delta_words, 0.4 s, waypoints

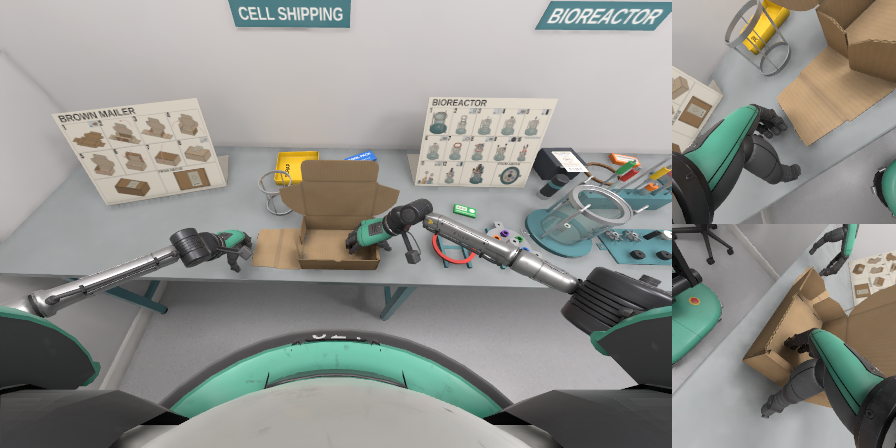R 104 616 327, 11 99 13, -99 11 1, 96, tips 15 -12 123, 21 104 125, 4 106 125, -12 107 122, -27 101 104. L -280 610 296, -5 99 -12, -10 -13 -99, 60, tips 15 -9 124, 21 -84 125, 4 -84 125, -13 -85 122, -27 -84 111. Base. Head 0 54. Camera 639, 0 83 56, 100 0 0

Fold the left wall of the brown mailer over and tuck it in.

R down 11 near 1 tipaway 0t500500500i500501500m500500500r500500500l499503498 L down 14 near 1 tipaway 0 open 1t500500500i500500500m500500500r500500500l499497499 B500500500
